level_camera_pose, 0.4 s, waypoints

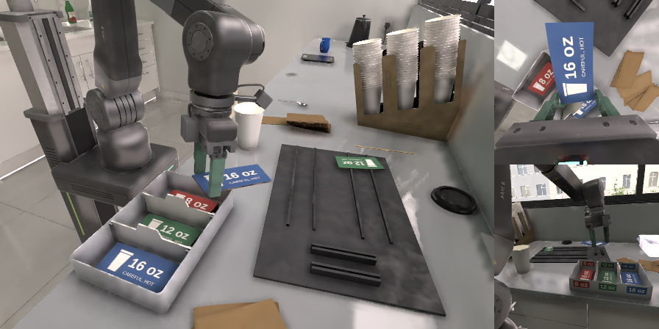R -60 298 405, -8 99 -12, 44 -7 -90, 69. Base. Camera 448, 2 55 83, 100 -4 0
R485574351492599488544493410069 B500500500

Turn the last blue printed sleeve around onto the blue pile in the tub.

R462574341486599492500492400067 B501501500
